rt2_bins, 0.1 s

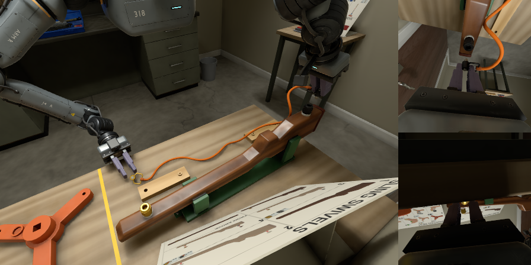R 369 -296 22, 93 17 -34, -20 98 -8, 23. L 569 266 244, 0 50 -87, -100 0 0, 15. Camera 813 -254 528, -65 33 -68, 50 87 -5

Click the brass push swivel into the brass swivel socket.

0 128 128 128 128 128 128 192 128 128 128 128 128 128 255
